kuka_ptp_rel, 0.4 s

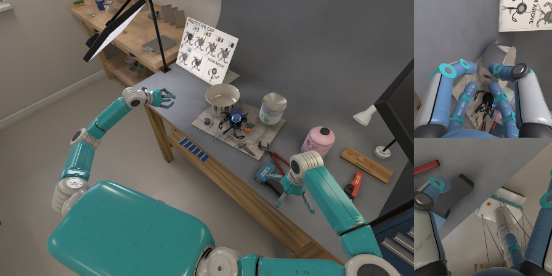R joints 107 98 -92 118 110 -87 -118, 381 -395 967, 0 0 -100, -92 38 0, 106, tips 0 -60 123, 96 0 108, 0 59 123, -96 0 109. L joints 57 53 -26 95 -120 61 58, 658 251 991, 75 -38 -54, 66 45 60, 26, tips 0 19 123, 20 0 123, 0 -20 123, -20 0 123. Torso joints 340. Base. Camera -21 -285 1737, 55 28 -79, 40 -92 -5

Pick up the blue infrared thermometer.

R: PTP_REL {A1 -0.56, A2 -15.12, A3 -2.68, A4 -11.26, A5 -0.27, A6 4.52, A7 1.96}
R: GRIP(79.3)
R: SET_thumb({thumb_x 0.0, thumb_y 7.8, thumb_z 0.4})
R: SET_middle({middle_x 0.0, middle_y -14.2, middle_z 0.3})
L: PTP_REL {A1 0.01, A2 0.05, A3 0.03, A4 0.14, A5 -0.02, A6 0.07, A7 0.10}
SET_base({forward -0.5, left 0.0, turn_left 0.00})
